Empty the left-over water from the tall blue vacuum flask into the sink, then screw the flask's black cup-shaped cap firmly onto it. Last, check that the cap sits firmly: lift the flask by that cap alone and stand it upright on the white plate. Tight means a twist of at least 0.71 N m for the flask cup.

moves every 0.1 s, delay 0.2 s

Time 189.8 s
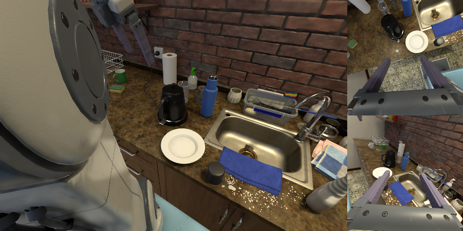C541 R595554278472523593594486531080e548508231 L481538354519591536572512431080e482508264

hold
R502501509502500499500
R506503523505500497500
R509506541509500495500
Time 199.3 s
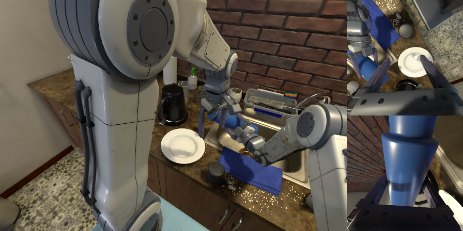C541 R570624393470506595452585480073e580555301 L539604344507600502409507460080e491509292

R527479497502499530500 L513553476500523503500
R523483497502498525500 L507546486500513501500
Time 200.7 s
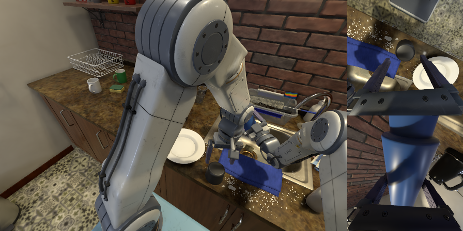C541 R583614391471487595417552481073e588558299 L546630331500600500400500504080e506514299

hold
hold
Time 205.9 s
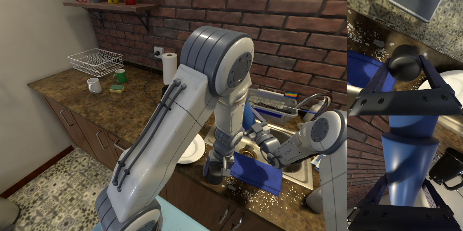C541 R583614391471487595417552481073e588558299 L546654331500600500400500504073e520525310

hold
hold
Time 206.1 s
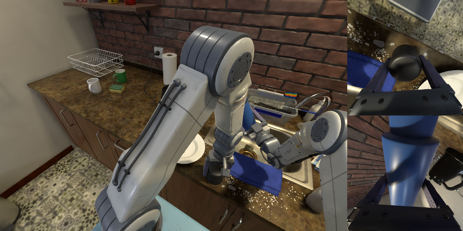C541 R583614391471487595417552481073e588558299 L546654331500600500400500504073e520525310

hold
hold
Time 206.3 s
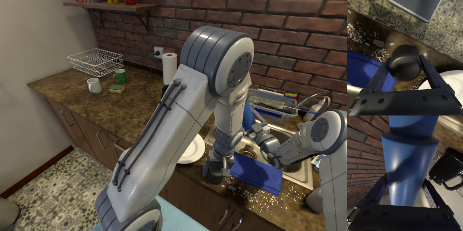C541 R583614391471487595417552481073e588558299 L546654331500600500400500504073e520525310

hold
hold
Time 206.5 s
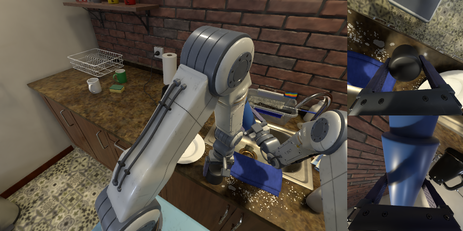C541 R583614391471487595417552481073e588558299 L546654331500600500400500504073e520525310

hold
hold
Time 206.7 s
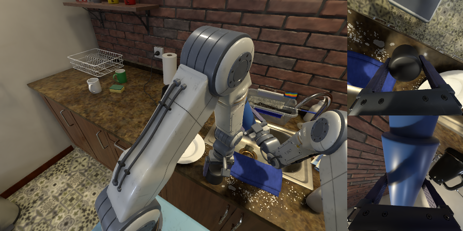C541 R583614391471487595417552481073e588558299 L546654331500600500400500504073e520525310

hold
hold
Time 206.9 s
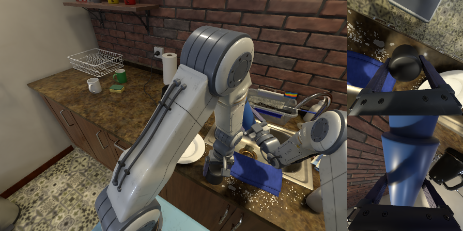C541 R583614391471487595417552481073e588558299 L546654331500600500400500504073e520525310

hold
hold
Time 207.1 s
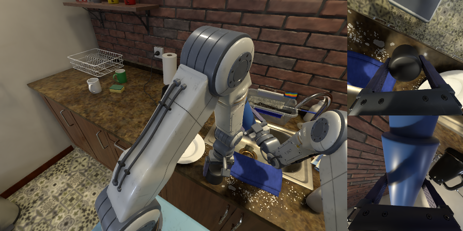C541 R583614391471487595417552481073e588558299 L546654331500600500400500504073e520525310

hold
hold
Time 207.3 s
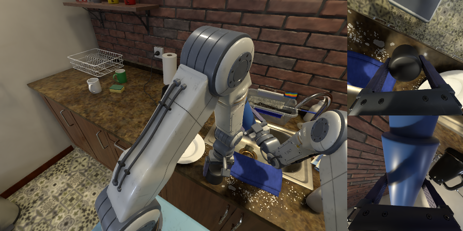C541 R583614391471487595417552481073e588558299 L546654331500600500400500504073e520525310

hold
hold
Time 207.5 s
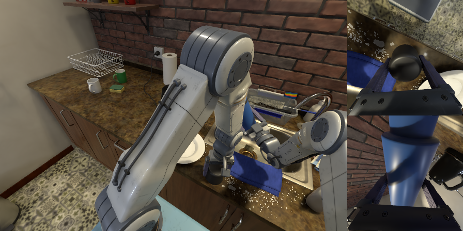C541 R583614391471487595417552481073e588558299 L546654331500600500400500504073e520525310

hold
hold
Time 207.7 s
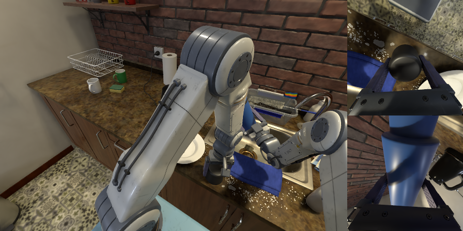C541 R583614391471487595417552481073e588558299 L546654331500600500400500504073e520525310

hold
hold
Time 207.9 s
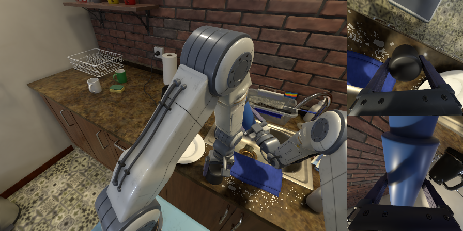C541 R583614391471487595417552481073e588558299 L546654331500600500400500504073e520525310

hold
hold
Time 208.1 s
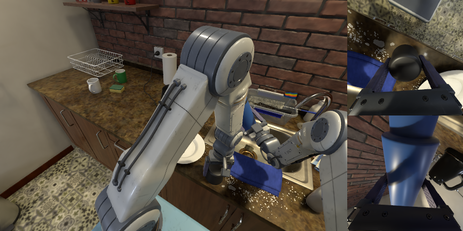C541 R583614391471487595417552481073e588558299 L546654331500600500400500504073e520525310

hold
hold
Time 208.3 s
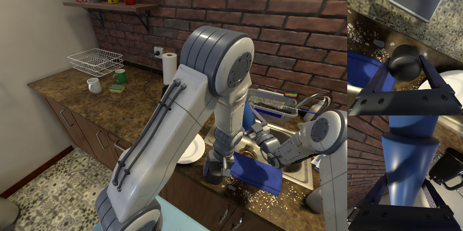C541 R583614391471487595417552481073e588558299 L546654331500600500400500504073e520525310

hold
hold
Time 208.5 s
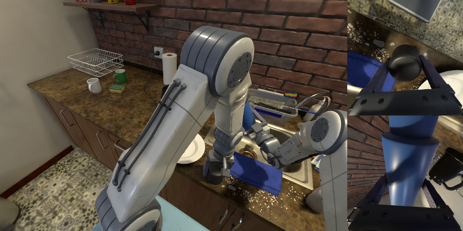C541 R583614391471487595417552481073e588558299 L546654331500600500400500504073e520525310

hold
hold
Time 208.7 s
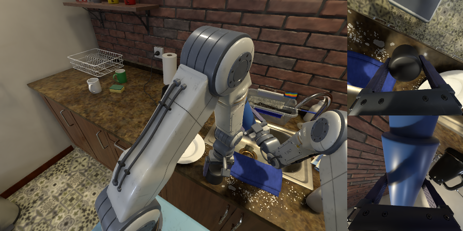C541 R583614391471487595417552481073e588558299 L546654331500600500400500504073e520525310

hold
hold
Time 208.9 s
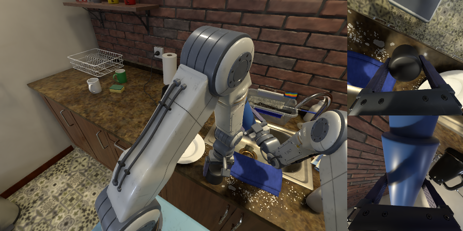C541 R583614391471487595417552481073e588558299 L546654331500600500400500504073e520525310

hold
hold
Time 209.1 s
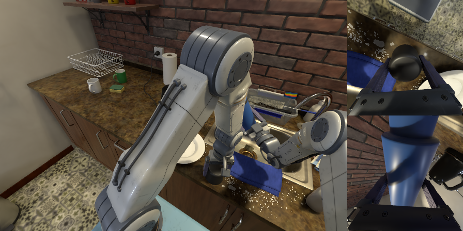C541 R583614391471487595417552481073e588558299 L546654331500600500400500504073e520525310

hold
hold
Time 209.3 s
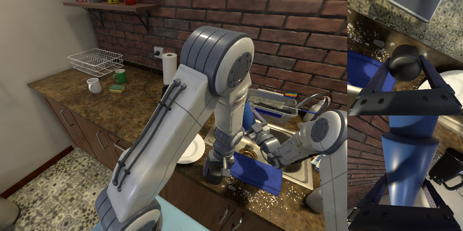C541 R583614391471487595417552481073e588558299 L546654331500600500400500504073e520525310

hold
R491505502500501491500 L499493500500498500500
